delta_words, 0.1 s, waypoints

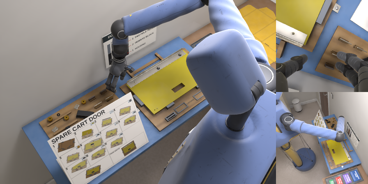R -104 1321 1005, -10 99 -5, -49 -9 -87, 75, tips 0 -50 177, 15 48 178, -15 48 178. Base. Camera 1402, 0 81 58, 100 -1 0

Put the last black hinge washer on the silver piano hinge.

R left 48 near 31 tipaway 0 close 1t500500500i500500500m500500500 B500501500
